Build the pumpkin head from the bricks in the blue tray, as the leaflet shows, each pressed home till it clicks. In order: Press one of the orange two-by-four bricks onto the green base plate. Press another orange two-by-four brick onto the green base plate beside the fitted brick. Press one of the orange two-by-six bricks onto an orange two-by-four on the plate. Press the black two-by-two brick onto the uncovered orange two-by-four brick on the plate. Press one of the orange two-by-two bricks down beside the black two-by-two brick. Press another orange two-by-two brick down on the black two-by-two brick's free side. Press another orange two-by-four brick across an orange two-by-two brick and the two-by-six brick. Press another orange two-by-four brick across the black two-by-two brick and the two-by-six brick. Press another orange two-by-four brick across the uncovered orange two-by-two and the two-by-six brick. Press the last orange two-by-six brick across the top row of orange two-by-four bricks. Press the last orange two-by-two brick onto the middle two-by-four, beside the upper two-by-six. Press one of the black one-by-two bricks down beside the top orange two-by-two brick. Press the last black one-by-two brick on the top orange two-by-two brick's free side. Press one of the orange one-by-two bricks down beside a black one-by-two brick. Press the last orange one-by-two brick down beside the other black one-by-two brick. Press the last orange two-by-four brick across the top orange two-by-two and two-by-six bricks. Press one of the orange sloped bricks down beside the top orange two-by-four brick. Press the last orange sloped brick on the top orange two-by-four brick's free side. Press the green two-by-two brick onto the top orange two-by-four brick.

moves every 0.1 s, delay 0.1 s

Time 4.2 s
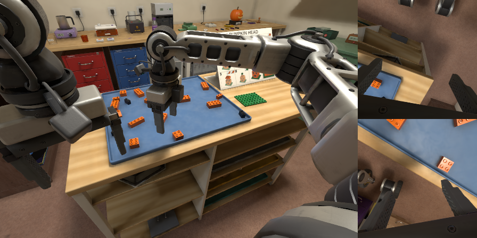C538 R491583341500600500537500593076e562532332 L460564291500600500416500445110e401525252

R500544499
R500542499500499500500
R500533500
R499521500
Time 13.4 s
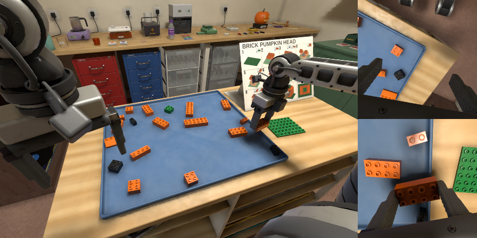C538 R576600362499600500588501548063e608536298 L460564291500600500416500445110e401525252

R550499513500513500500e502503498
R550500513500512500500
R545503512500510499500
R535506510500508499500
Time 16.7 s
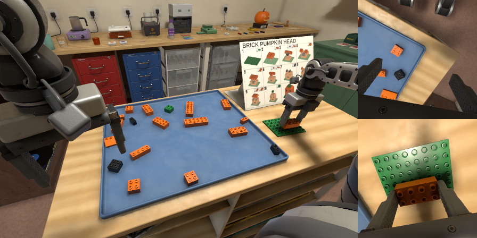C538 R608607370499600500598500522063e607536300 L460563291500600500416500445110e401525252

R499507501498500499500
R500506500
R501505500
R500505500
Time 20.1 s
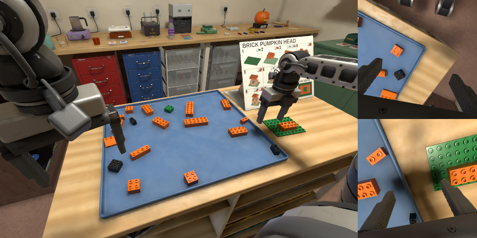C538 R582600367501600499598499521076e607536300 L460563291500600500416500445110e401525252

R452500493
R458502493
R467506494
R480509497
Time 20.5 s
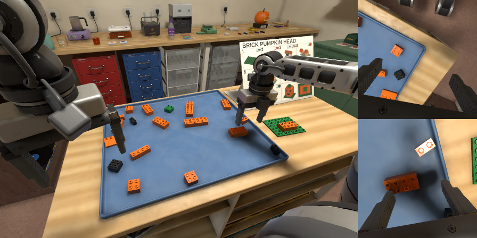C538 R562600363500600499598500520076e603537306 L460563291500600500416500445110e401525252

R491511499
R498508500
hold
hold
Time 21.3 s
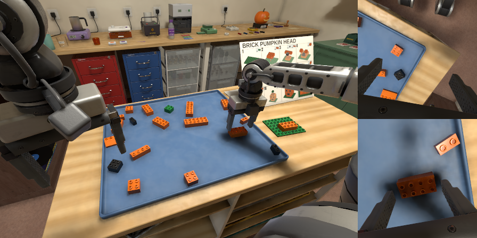C538 R556606363500600500598500521076e601539308 L460563291500600500416500445110e401525252

R500512500
R500509500
R500505500
hold
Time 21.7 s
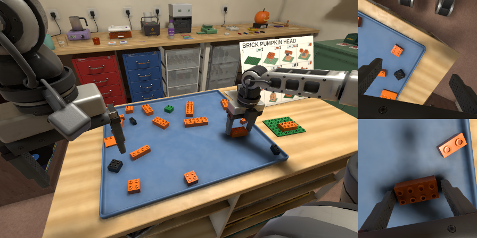C538 R556610363500600500598500522076e601540308 L460563291500600500416500445110e401525252

hold
hold
R500499500501500500460
R500499500501500500460
R500500500500500500460
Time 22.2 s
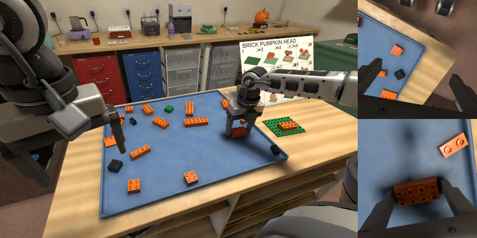C538 R556611363500600501598500522076e601540308 L460563291500600500416500445110e401525252

R500500500499500500490
R500495500500500500490
R500487500500500500490
R502480500
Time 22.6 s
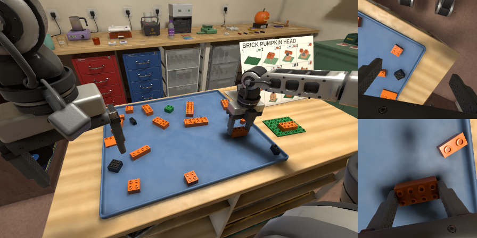C538 R556610362500600501598500522063e601539308 L460563291500600500416500445110e401525252

R504478501
R513480505
R528485509
R540491513
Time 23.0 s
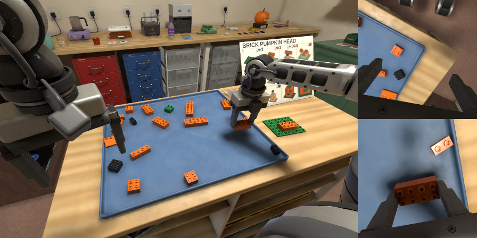C538 R559601363500600500598500522063e602538306 L460563291500600500416500445110e401525252

R546496515
R548498516
R549499516
R549500515
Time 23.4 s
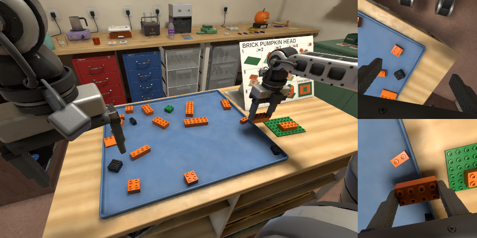C538 R578599370500600500598500522063e605536303 L460563291500600500416500445110e401525252

R548501515
R544502514
R538505513
R526509509
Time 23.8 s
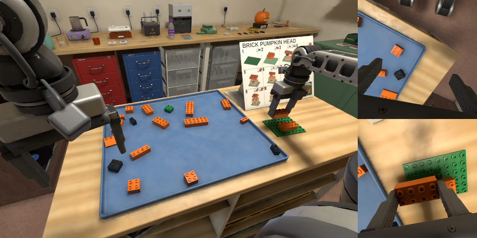C538 R599599376500600500598500521063e604537304 L460563291500600500416500445110e401525252

R513512504
R504510501
hold
hold
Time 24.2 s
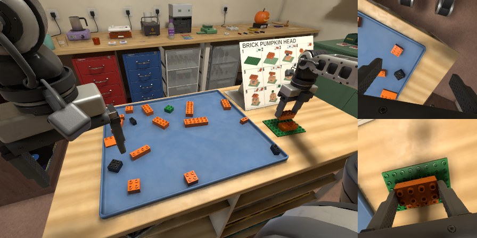C538 R606603378500600500598500522063e602539307 L460563291500600500416500445110e401525252

hold
R499504501
R499509501
R500512500
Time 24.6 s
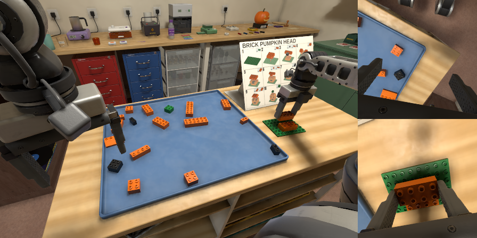C538 R606604379500600500598500522063e602539307 L460563291500600500416500445110e401525252

R500512498
R499510499500499501500
R500507499
R500505500500500500500
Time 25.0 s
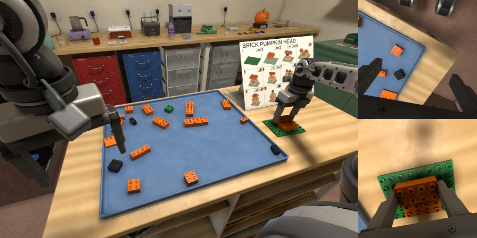C538 R606609378500600500597500522063e601540307 L460563291500600500416500445110e401525252

R500504500
R500508499
R500513498
R500517498
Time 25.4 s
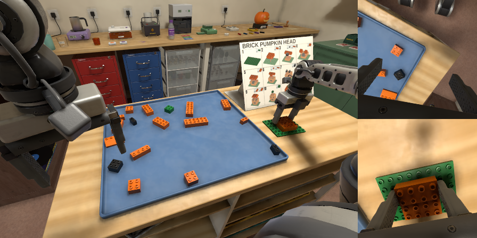C538 R606610379500600501598500522063e601540308 L460563291500600500416500445110e402525253

R500518497
R499518497
R499517497
R499511498
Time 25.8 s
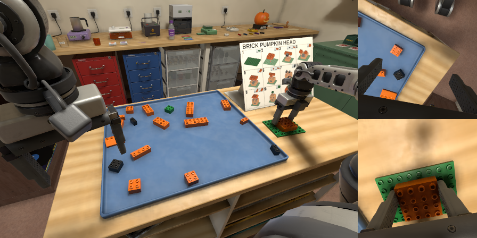C538 R606611379500600502598500522063e602540308 L460563291500600500416500445110e402525253

R500504500
R500502500
hold
hold
hold
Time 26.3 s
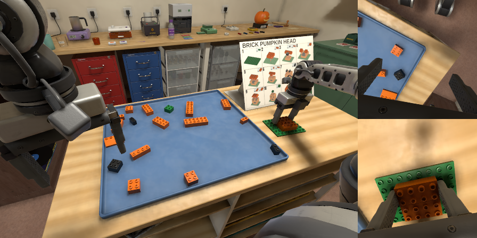C538 R606611378500600501598500522063e601540308 L460563291500600500416500445110e401525252

R500502499499500500540
R500502499499500500540
R499501500499500500531
hold
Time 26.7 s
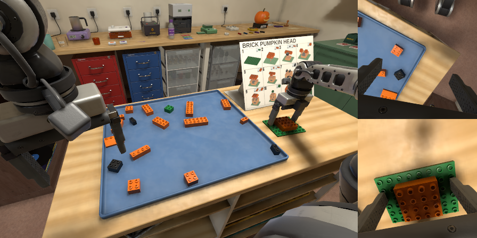C538 R606611378500600500598500522103e601540308 L460563291500600500416500445110e401525252

R500498500
R501492500
R499484500
R493481500
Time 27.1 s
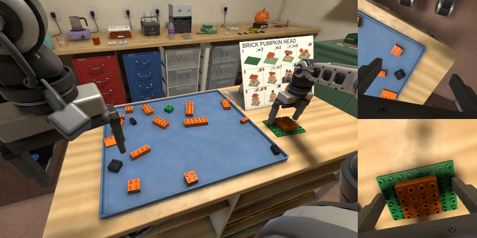C538 R606609378500600500598500522108e601540308 L460563291500600500416500445110e401525252

R485482500
R471487500
R458491500500501500500
R451495499
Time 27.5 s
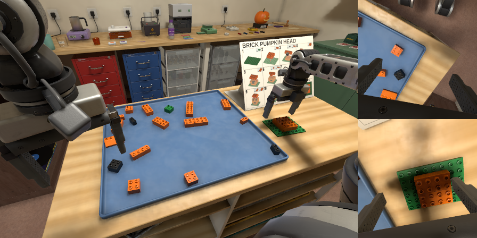C538 R596602378500600500598500522108e602538307 L460563291500600500416500445110e401525252

R449497499
R449499499
R449499500500501501500
R449499500
